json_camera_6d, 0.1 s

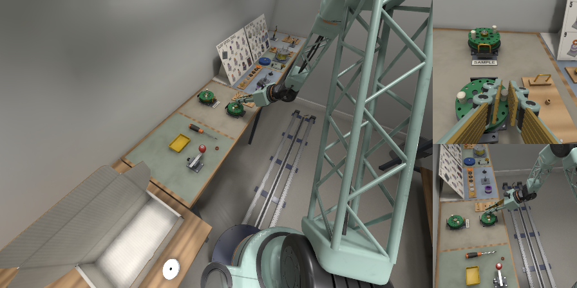R 154 -289 990, -57 -9 82, 69 -59 42, 13. Base. Camera 725, 0 -58 -82
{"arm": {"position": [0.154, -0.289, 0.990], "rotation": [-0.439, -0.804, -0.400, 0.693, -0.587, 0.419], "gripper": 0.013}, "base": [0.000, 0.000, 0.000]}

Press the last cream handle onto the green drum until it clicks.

{"arm": {"position": [0.154, -0.288, 0.992], "rotation": [-0.439, -0.804, -0.400, 0.693, -0.587, 0.418], "gripper": 0.000}, "base": [0.000, 0.000, 0.000]}
